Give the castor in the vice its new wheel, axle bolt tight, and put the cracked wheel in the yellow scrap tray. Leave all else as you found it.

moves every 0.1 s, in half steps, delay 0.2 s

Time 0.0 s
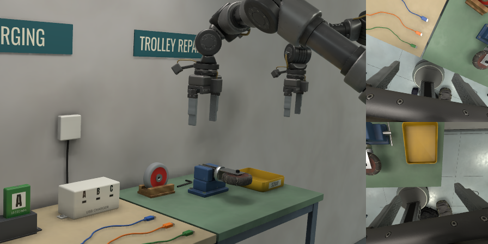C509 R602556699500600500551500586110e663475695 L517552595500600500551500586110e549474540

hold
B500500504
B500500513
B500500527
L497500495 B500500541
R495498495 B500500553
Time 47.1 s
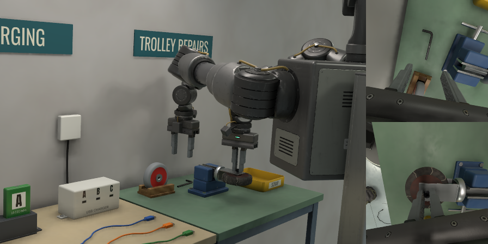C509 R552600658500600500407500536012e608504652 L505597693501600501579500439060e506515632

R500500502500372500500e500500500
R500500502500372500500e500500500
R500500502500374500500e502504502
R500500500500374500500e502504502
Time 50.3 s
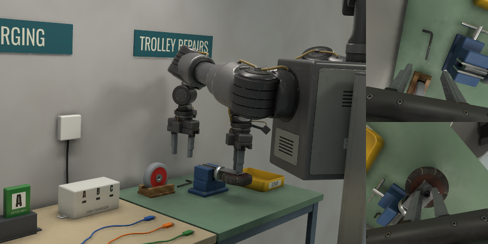C509 R552600658500600500521500402022e609509654 L505597693501600501579500439060e506515632

R500500500500626500500e498494498
R500498498500626500500e498494498
R500500498500626500500e496498497
R500500500500626500500e500500500
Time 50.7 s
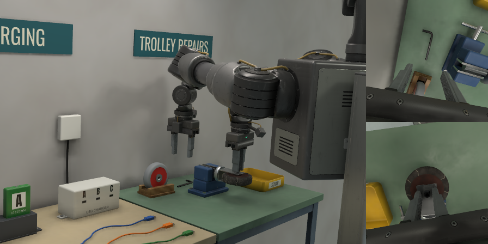C509 R552600658500600500434500425022e610512655 L505597693501600501579500439060e506515632

R500500500500626500500e500500500
R502500500500626500500e498502500
R502500498500626500500e498502500
R500500500500628500500e500500500
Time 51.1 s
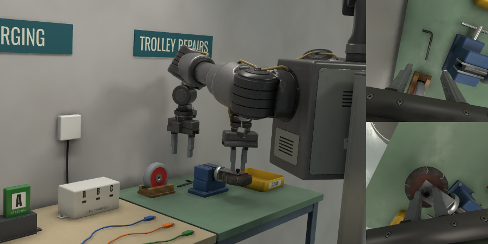C509 R552600658500600500400500498022e610511655 L505597693501600501579500439060e506515632

R500500500500626500500e500502500
R500500500500626500500e496500497
R500500500500626500500e500500500
R500498500500626500500e500500500
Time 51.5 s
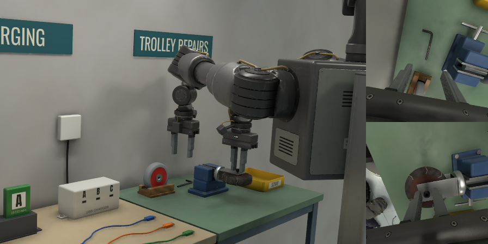C509 R552600658500600500424500565022e610511655 L505597693501600501579500439060e506515632

R500500498500626500500e500500500
R500500498500624500500e500502500
R500500500500588500500
R500500500500544500500
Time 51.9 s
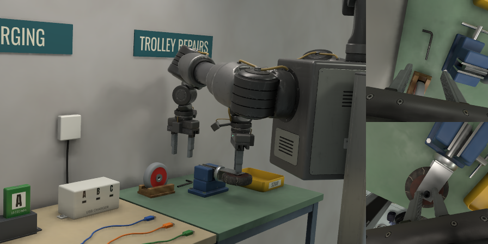C509 R552600658500600500507500600022e610511655 L505597693501600501579500439060e506515632

hold
R502498500500502500478
hold
hold
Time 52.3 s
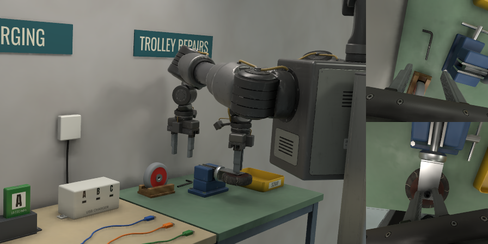C509 R552600658500600500535500594022e610512655 L505597693501600501579500439060e506515632

hold
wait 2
R500500500500496500500
R500500500500462500500e499484496
R500500500500418500500
